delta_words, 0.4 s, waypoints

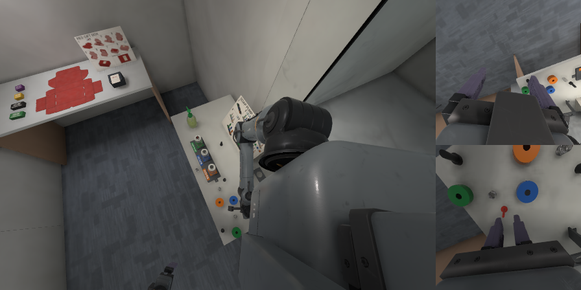R 155 960 4, 1 100 0, -19 0 98, 25. L -193 758 -264, 0 100 0, 18 0 98, 94. Base. Head -80 66. Camera 1073, 0 91 41, 100 0 0

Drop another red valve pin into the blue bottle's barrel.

R right 9 down 3 near 14 tipaway 0 L right 0 B500500500 E501500
